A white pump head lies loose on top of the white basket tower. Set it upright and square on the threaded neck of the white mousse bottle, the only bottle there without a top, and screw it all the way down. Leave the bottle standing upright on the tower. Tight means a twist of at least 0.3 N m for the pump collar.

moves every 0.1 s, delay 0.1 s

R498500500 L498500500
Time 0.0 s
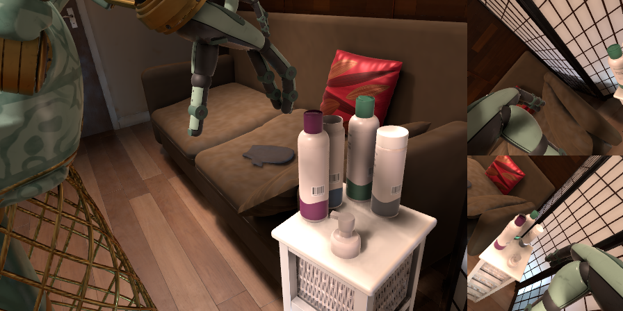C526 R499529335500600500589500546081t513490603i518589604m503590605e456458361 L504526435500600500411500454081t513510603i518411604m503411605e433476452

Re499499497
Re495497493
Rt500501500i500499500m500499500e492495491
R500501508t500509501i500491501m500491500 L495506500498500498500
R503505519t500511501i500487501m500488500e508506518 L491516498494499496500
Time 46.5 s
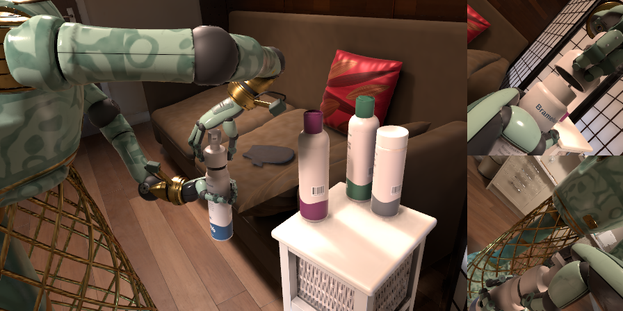C526 R483574402485599507402486483039t518511605i517564605m503562605e490519360 L488595395559499419419500441003t513474601i517453601m503463602e416561443

R496501499501514496500
R496502499501514496500 Lt503477491m501505498
R496502500501514496500
R496502500501513496500
R497503500501508497500
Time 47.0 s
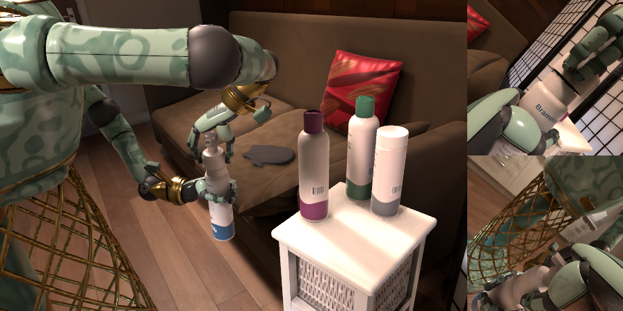C526 R482575402494599511401493509039t518511605i517564605m503562605e491517351 L488595395559499419419500441003t514473601i517453601m505462603e416561443

R499503500
R501502501
R503502501500499502500
R502502501499498504500t500519497i500487497 Lt502478492m499507497
R501502501499496506500t500521496i500485496m501492498
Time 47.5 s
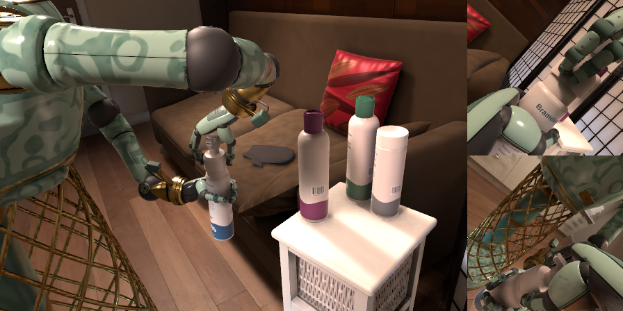C526 R483576402494599512401493513039t518512605i517564606m503563605e490518349 L488595395559499419419500441003t514473601i517453601m505462603e416561443

R501501500499492506500t500524495i499483496
R500501500500492504500t499525495i499483496m501491498
R498501501499508503500t499525494
R498501500498521502500
R498502499499511501500e499505491
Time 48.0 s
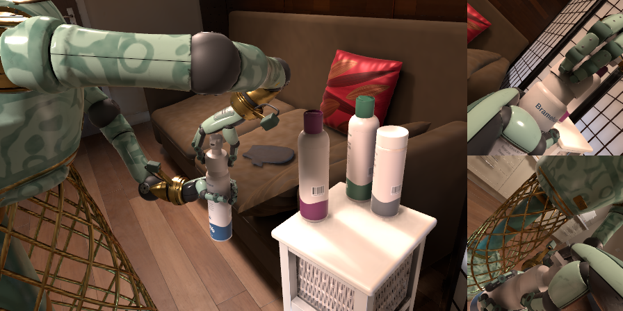C526 R483577402486598511403484519039t515512605i518564605m504563606e490519351 L488595395559498419419499441003t515473601i516453601m503462603e416561444

R498502500500496500500
R498502501500493499500t505525494m500490497
hold
hold
hold
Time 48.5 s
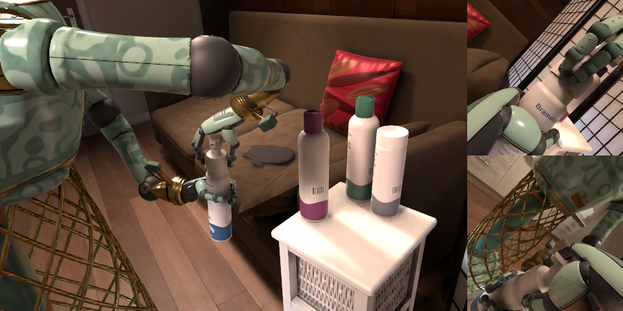C526 R483577402486598510402484514039t517512604i518564605m503563605e490520352 L488595395559498419419500441003t514473601i516453601m503462603e416561444

R497501500500494500500
R497501501499491499500
R497501501498503499500 Li501509498m502507496
R497500501497514499500
R497501500498501500500
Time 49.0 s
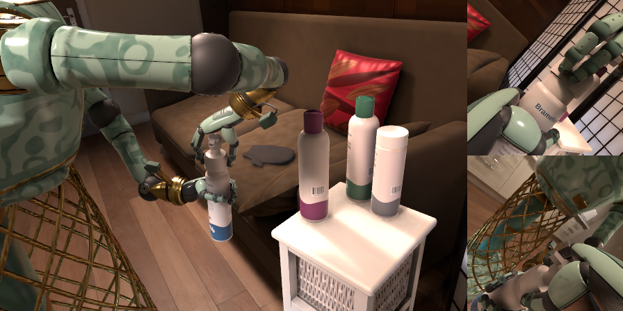C526 R483577403487599508403486517039t516512604i518563605m503563605e490519352 L488595395559498419419500441003t514473601i518452602m503463602e416561444

R497501500500486500500
R497501502499499500500
R497501502497515500500
R497501500498504500500
R497501499500487501500
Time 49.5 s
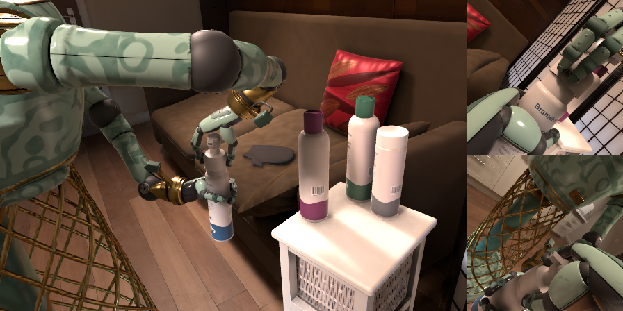C526 R483577403487599506403486518039t516511604i518563605m503562605e490519353 L488595395559498419419500441003t514473601i518452603m503463602e416561444

R498502500500494501500 Li499511496
R498502501499509501500t502526494m500493498e499505494
R498502500500508501500
R498503499501499501500
R498502500500497501500
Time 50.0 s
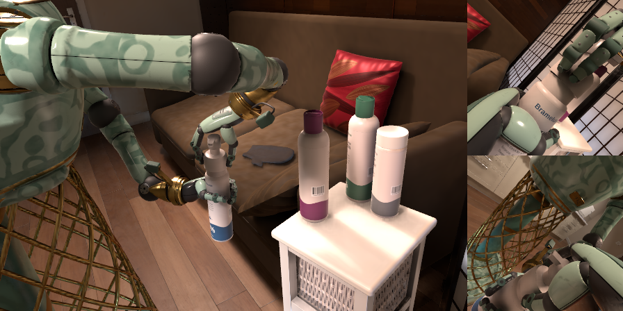C526 R483577402485599506402485515039t517511604i518563605m503562605e490520354 L488595395559498419419500441003t514473601i517452602m503463602e416561444

hold
hold
R498502500
hold
R498500499500498500500
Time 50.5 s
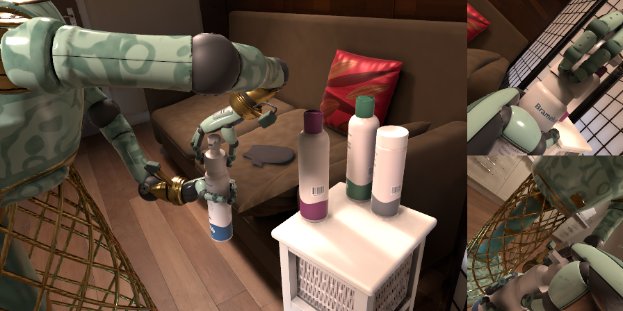C526 R483577403485599505402484513039t517511604i518563605m503562605e490520355 L488595395559498419419500441003t514473601i517452602m503463602e416561444

R498498500500496500500
R499497500501495500500
R499496500501495501500
R498495500500495501500
R498495499500495500500t500518497i500488497m501496499
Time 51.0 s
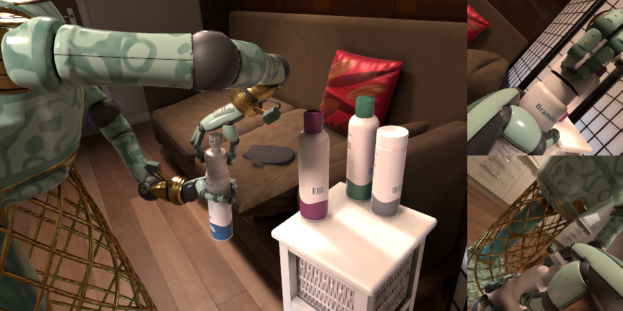C526 R483575402484599505401483504038t520511604i517563605m502562605e490519357 L488595395559499419419500441003t514473601i517452602m503463602e416561444

Rt499518497
Rm501496500
hold
hold
R497500501500500495500
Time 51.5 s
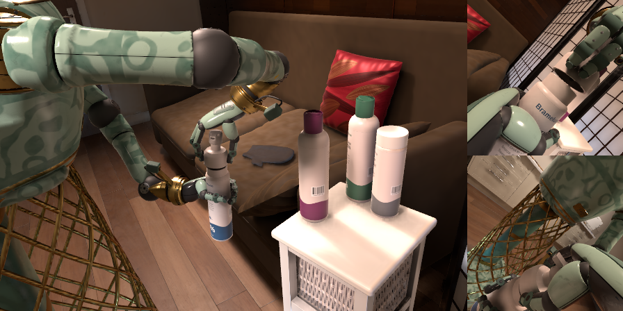C526 R483574402484599505401484501039t520511604i517563605m503562606e490519357 L488595395559499419419500441003t514473601i517452602m503463602e416561444

R495501501501499491500t498518498
R494501500502499489500
R494502500501499490500
R496503500500500494500
R498503500500500498500 Lt501478492i500511496m501506497
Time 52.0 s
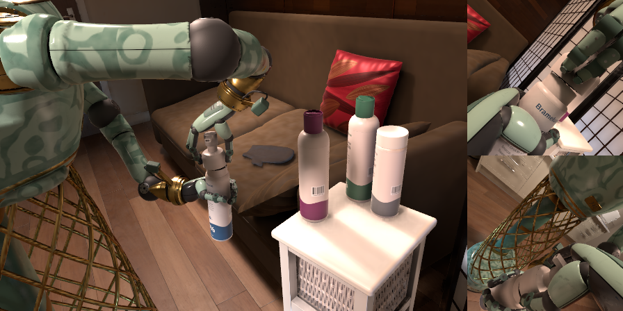C526 R482576403499600506400499500039t519511605i517563605m503562606e491516354 L488595395559499419419500441003t514473601i517452602m503463602e416561444

R501502500
R504502500500500501500
R503501500500498505500
R501501500500496507500t498519497i500486498m500493498
R500501500501492506500t498521496i499484497m501492498
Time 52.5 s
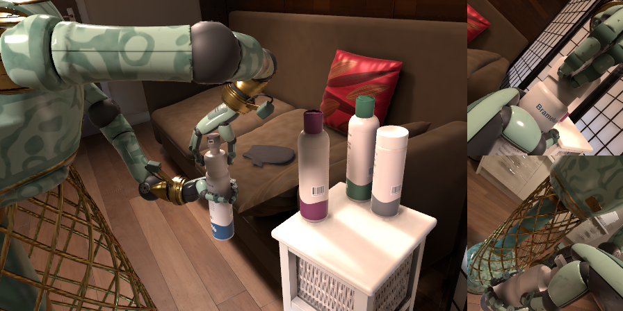C526 R483577402495600506400495498039t519512605i517564605m503563606e490517355 L488595395559499419419500441003t514473601i518453602m505462602e417561444

R500500500501493504500t498523495i499482496m501491497
R500500501499507503500t498524494
R499500501498519502500t497523494i500481496
R498501499500510501500
R498501499501495500500e498506504
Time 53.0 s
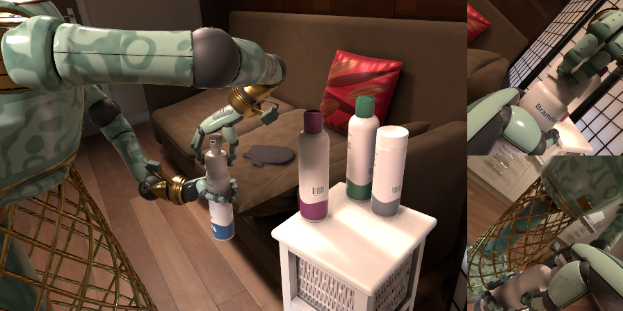C526 R483577403488599506401488507039t518513605i517565605m503564606e490519356 L488595395559499419419499441003t514473601i518453602m505462602e416561444

R498501501500493499500
hold
hold
Lt503479492
R499500499501500500500
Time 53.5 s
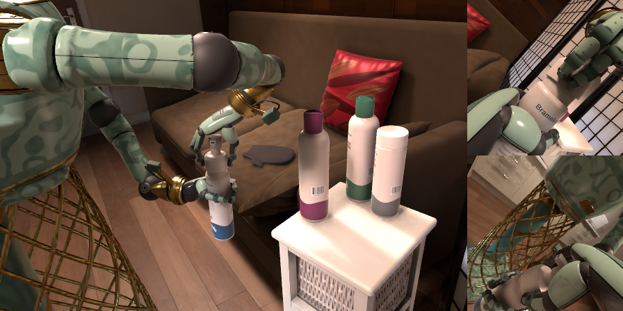C526 R483577403488599506401488500039t518513604i517564605m503563606e490520357 L488595395559499419419500441003t514473601i518453602m505462602e416561444

R498500499503500499500
R498500499505500498500
R498500499506501497500
R498500499505502497500
R498500499503500498500
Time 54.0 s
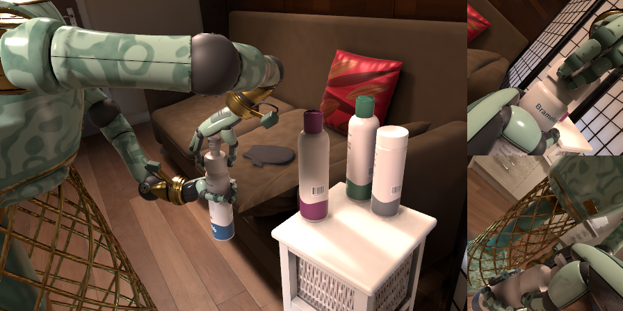C526 R483577402491599514400491500039t518512604i517564605m503563606e490520352 L488595395559499419419500441003t515473601i518453602m505462602e416561444

R498501500501498499500
R499502501500500500500
R499502501499502500500
R498503500499501500500
R498503500500499500500
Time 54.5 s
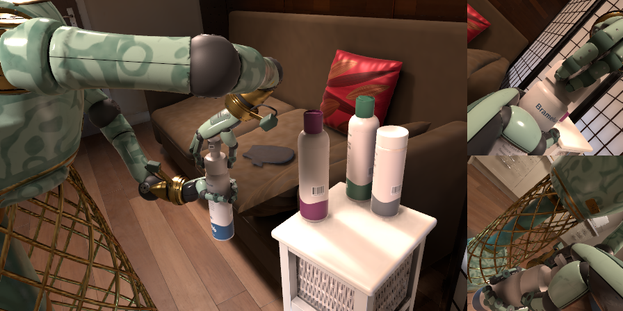C526 R483578402492599514400491500039t518512604i517564605m503563606e490520352 L488595395559499419419500441003t515473601i518453602m505462602e416561444

Rt497520496i500484496
Rt497517497i500486497m500493498
Rt497520497i500484497m500492498
Rt498523495i499483496m500491497 Lt502479493m500508496
Rt498524495i499482496
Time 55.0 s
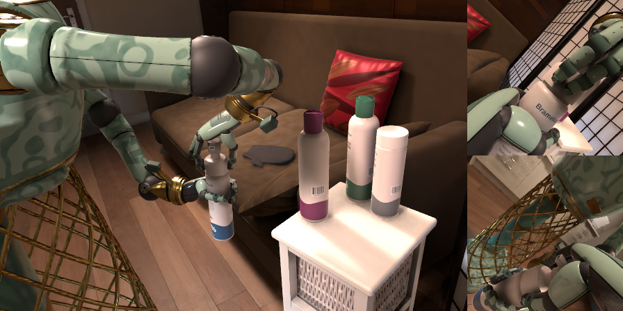C526 R483579402491599514400491500039t518512605i518564605m503563606e490520353 L488595395559499419419500441003t515473601i518453602m504462602e416561444

R499501500500499500500
R498502500500498500500t498517497i500487497m501493498 Lm501506497
R498502500500500500500t498518497
R498503500500503500500t498521496i500485497m501492498
R498502500499507499500t498524495i500483497
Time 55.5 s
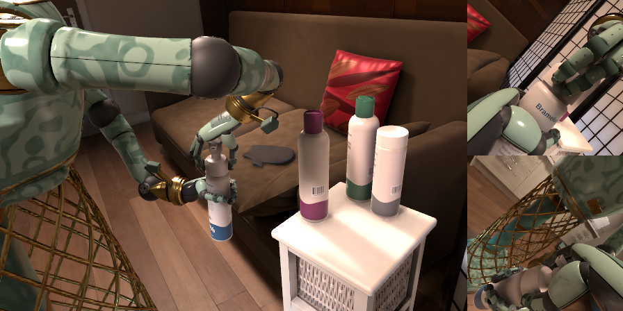C526 R483580402491599514400491500039t517512605i518564605m503563605e490521353 L488595395559499419419500441003t515474601i518453602m503463602e416561444

R498502500499511499500t499525494i499483496
R498501500499518500500i499483496m501491497
R499501500499523501500
R499501500499516500500
hold
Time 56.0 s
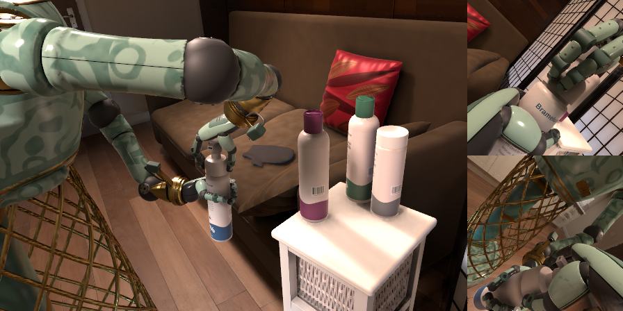C526 R483580402494599514404491528039t516512604i518564605m503563605e490520346 L488595395559498419419500441003t515474601i518453602m503463602e416561444

hold
Rt502525495
R499501501500502500500
R498501500500507500500
R498501500499514500500
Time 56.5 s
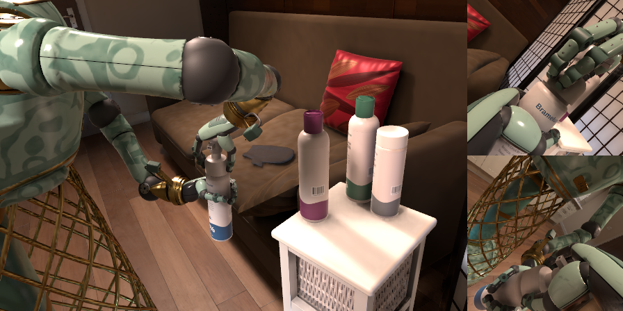C526 R483579403495599514406491534039t517512605i518563605m503563605e490520344 L488595395559498419419500441003t515474601i518453602m503463602e416561444

R498501500498523500500
R498501500498530500500
R498501500498538500500e494496475
R498502500497544500500
R498501500498538501500
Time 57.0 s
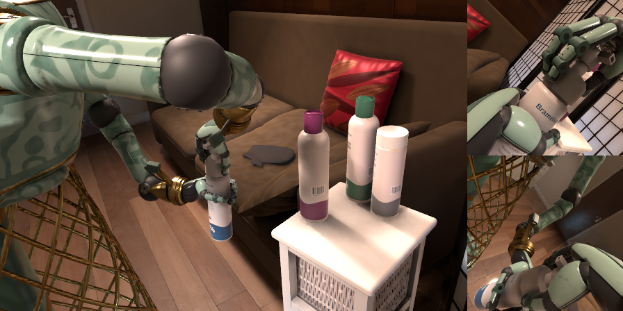C526 R483580402502599511436493577039t517512605i518563605m503563605e488517335 L488595395559498419419500441003t515474601i518453602m503463602e416561444

R498501500499529501500
R498501501498525500500
R496501500498524501500
R495502500498525501500
R496502500498528501500
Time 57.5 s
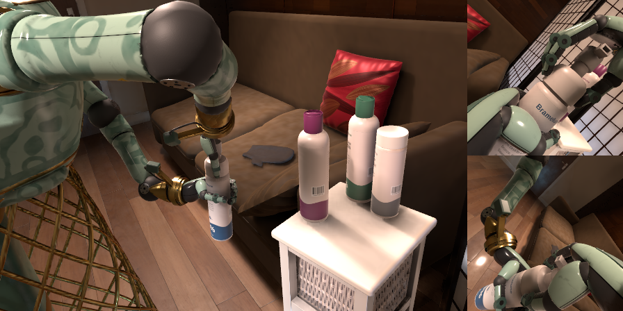C526 R483580402505600505489496599039t517512605i518563605m503563605e486512329 L488595395559499419419500441003t514474601i518453602m503463602e416561444

R497501500498531500500
R498502500498537500500
R498501501498544500500t503525494m500491498
R498501502497548501500
R498501502497549501500
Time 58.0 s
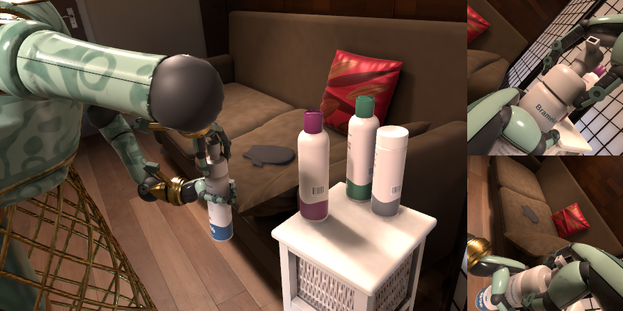C526 R483580402505600497551500586039t517512605i518564605m503563605e486521331 L488595395559498419419501441003t514474601i518453602m503463602e416561443

R498501501497549501500
R497502501497549501500e503510548
R497502500497548501500e502496551
R498501500496548500500e500488549
R498500500497543500500e498485540
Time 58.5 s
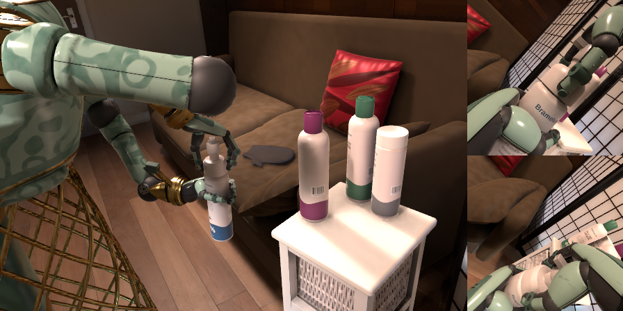C526 R483580403497600491599504512038t518512605i517564605m502563605e489526355 L488595395559498419419500441003t514474601i518453602m503463602e416561444

R497500500498534500500e497485530
R497501500498521501500
R498501500499509501500
hold
hold
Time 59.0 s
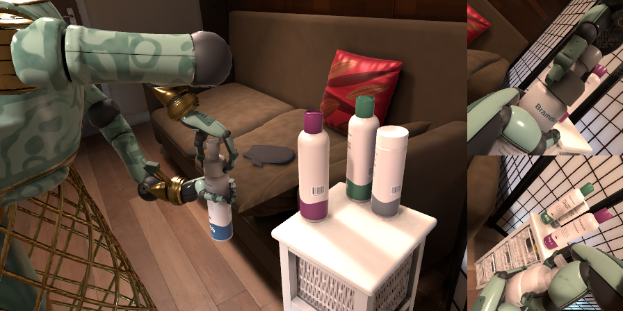C526 R483580403493599490595504469038t518512605i517564605m502563605e488521368 L488595395559498419419500441003t515474601i518453602m503463602e416561444

R497500500t500522495i500484496m501492498e500494503
R497499501t500510499i500493499m501496499e500492504
Rt500499500i500501500m500501500e500494503
R498498501t500498500i500501500m500501500
R498493500501498500500t500497500i500502500m500502500e501486502
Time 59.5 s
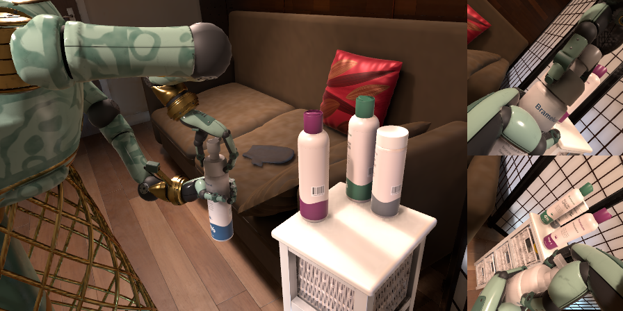C526 R483580403493599489595504469041t518511605i518566605m502565605e488519369 L488595395559498419419500441003t515474601i518453602m503463602e416561444

R498488500501494500500t500496500i500503500m500503500e502477501
R499488500503477499500t498492500i500509500m500510500e503472492 Lt501478492
R499491499505459499500t496492500i500511500m501512499e506473477
R498493498505451499500t496495500i500506500m501508500e506478466
R498494498505450500500t496498500m501503500e505484454
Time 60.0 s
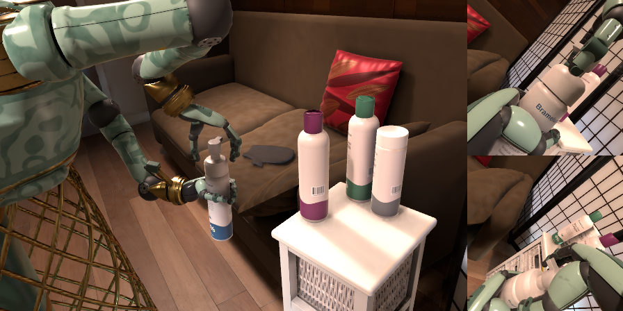C526 R483575403498600493599503513060t516503605i518577605m503576605e489507364 L488595395559499419419500441003t515474601i518453602m503463602e416561444

R499495499506449502500e500489445
R500496499506449503500m500499500e495490441
R499496499504449504500e490489455
R499496500503451504500e490479477
R499496501503458505500e493470503
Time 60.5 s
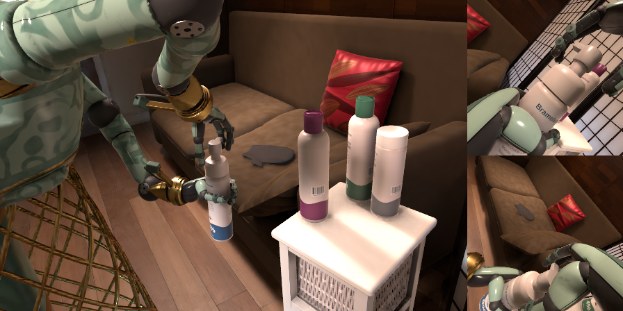C526 R483572402495600500545502590062t513502605i518577605m503576605e488500338 L488595395559499419419500441003t515474601i518453602m503463602e416561444

R498497503503464505500
R501496504503468503500
R503497503503463503500
R500500502501455505500
R497503499497450507500
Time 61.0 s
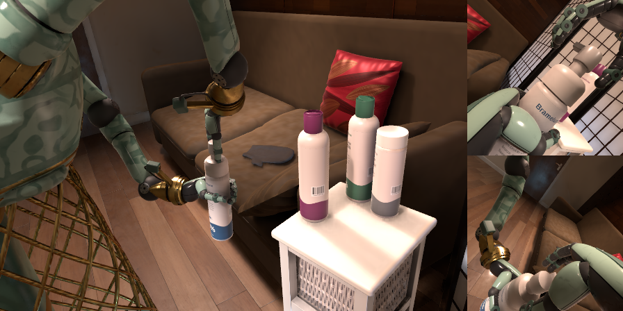C526 R484571403489599499473498596061t513502605i518577605m503576605e483481357 L488595395559499419419500441003t515474601i518453602m503463602e416560443

R496505498496449506500e493528553
R496505500496449505500e490534550
R495504503496449505500
R495504502495450504500
R496505501494451502500
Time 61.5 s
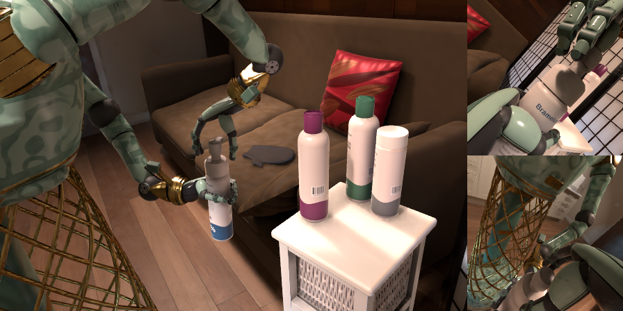C526 R483573403489597479405496532061t513502605i518577605m503576605e478494384 L488595395559499419419500441003t515474601i518453602m503463602e416561444

R496506501495457501500
R497508500496465501500
R498509499498479501500
R498510499
R498507498
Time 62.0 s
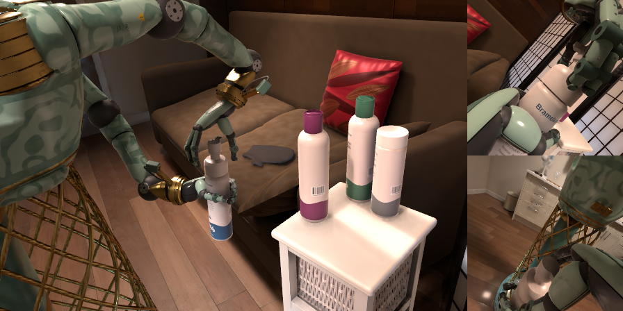C526 R483578403504595469405494470061t513502605i518577605m503576605e470508396 L488595395559499419419500441003t515474601i518453602m503463602e416561444

hold
hold
hold
hold
R498500499t500501500i500497500m500498500
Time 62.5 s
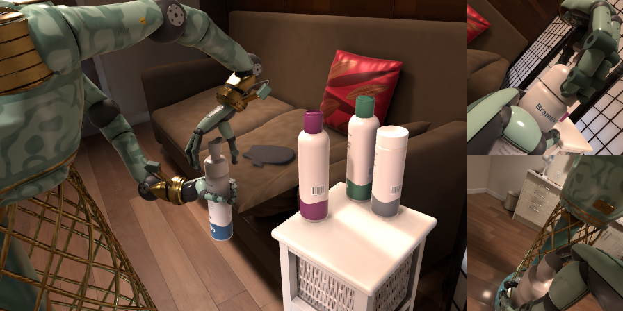C526 R483579403504595469405494471061t513502605i518577605m503576605e470510396 L488595395559499419419500441003t515474601i518453602m503463602e416561444

Rt500504500i500494500m500495500
hold
Ri500494500m500495500 Lt501478493i499511496m501507497
Rt499504500i500495500m500495500
Ri500495500m500495500
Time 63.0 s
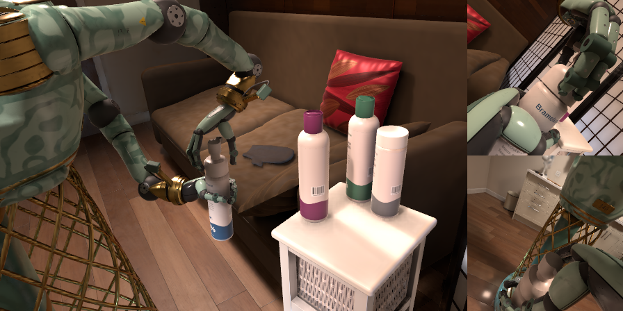C526 R483579403504595469405494471051t513506605i518569605m503570605e471510396 L488595395559499419419500441004t514474601i517453602m504462603e416561444

Rt500503500i500500501m500495500
Rt500503500i500501500m500495500 Lm500506496
Rt500504500m500499500
Rt500504500
Rt500504500
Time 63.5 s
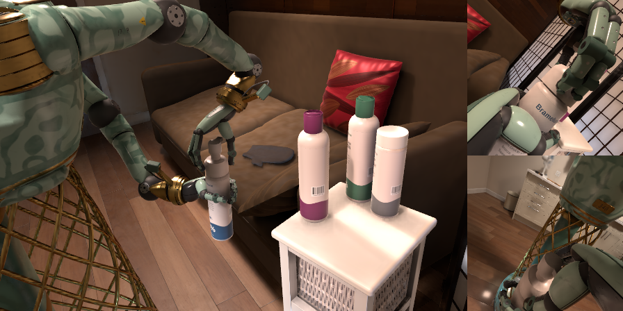C526 R483579403504595469405494471044t513511605i518569605m503566606e471510396 L488595395559499419419500441003t514474601i517454601m503463601e416561444

Rt500504500
Rt500502499i500498500m500498499
Rt501512498i500491500m500494499
Rt502522495i500485498m500491498
Rt502527493i499483497m500490497
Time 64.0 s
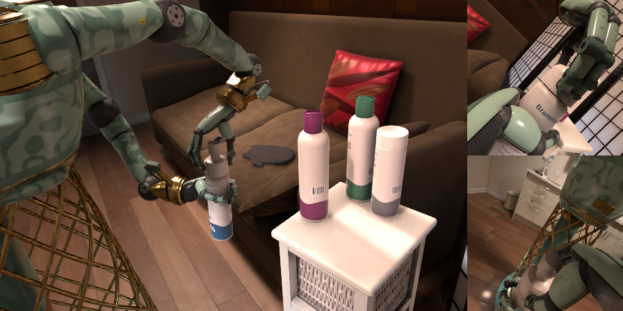C526 R483579403504595469405494471040t513514604i518568605m503566605e471510396 L488595395559499419419500441003t514474601i517454601m503463601e416561444

hold
R498499499499505499500t502527492i499482496m501489497
R497499499499512499500
R498499499499520500500
R499498498498528501500
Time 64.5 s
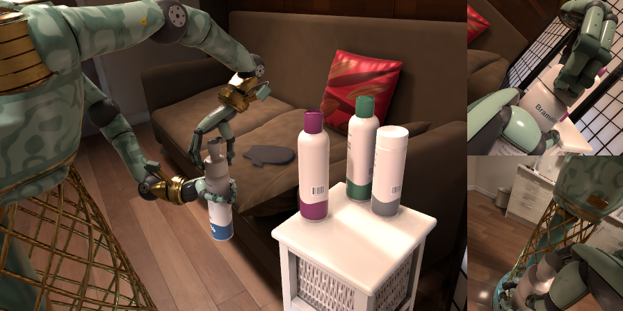C526 R483579403499595468401495488039t512514604i518566605m503565605e472510394 L488595395559499419419500441003t514474601i517454601m503463601e416561444

R500499498498537501500
R500499498498544501500
R500498498497547501500
R499498498497548502500t504528493i499484497m500490498
R499499498498548502500
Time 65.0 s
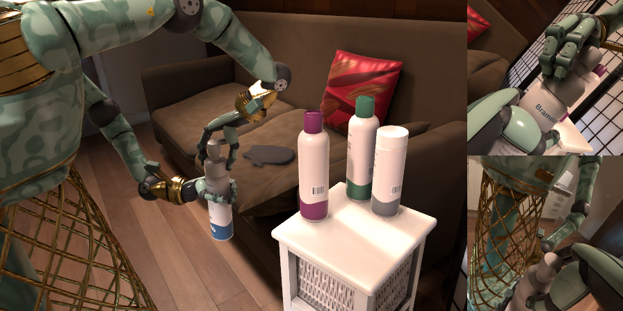C526 R483579403475593473418494556039t511513604i518565605m503564605e479506387 L488595395559499419419500441003t514474601i517454601m503463601e416561444

R499499499497548501500e510478477
R498499499497548501500
R498498498498548501500t505529492
R498498498498548501500
R498499499498548501500 Lt502477492m501505499
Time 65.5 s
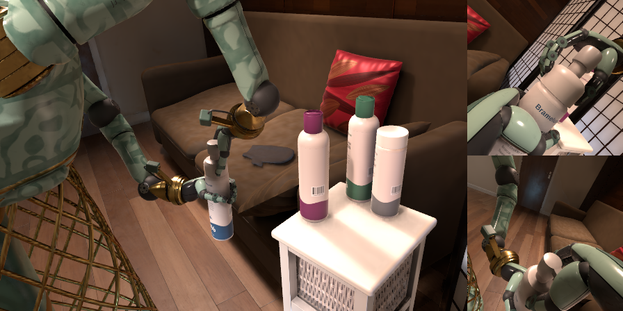C526 R484579403460592504504498600039t512513604i517565605m503564605e484490371 L488595395559499419419500441003t514474601i517454601m503463601e416561444

R497499499498544501500
R496498499498539502500
R495499500498534502500e496495506
R496499501498529501500e493496519 Lt502477492m501507496
R497499501498524500500
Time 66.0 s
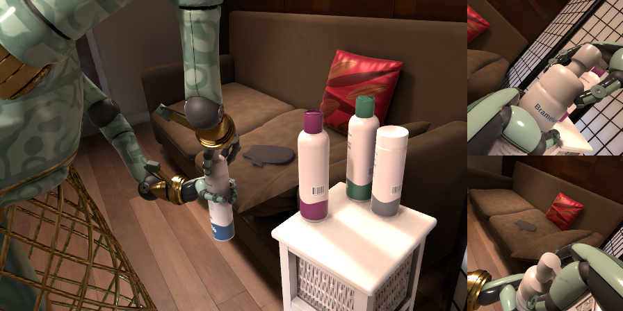C526 R483579402468591526569503572039t508514604i518565605m503564605e483486367 L488595395559499419419500441004t514474601i517454601m503462603e416561444

R498499500499520500500t510529492
R498500500499517500500
R498499500499516499500
R498499500499516499500t514529493
R498499501500517500500
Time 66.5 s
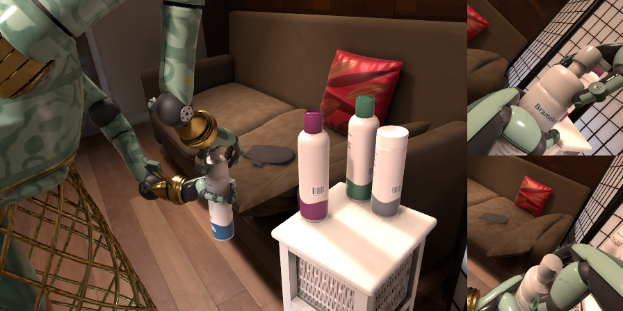C526 R483579402477592532588505547038t506514604i519565605m504565606e480486374 L488595395558499418418500442003t514474601i517454601m504462602e417561444

R498499501500516500500t516529492
R498500501499514499500
R498500500499510499500t517529492
hold
Rt519529491m499488496
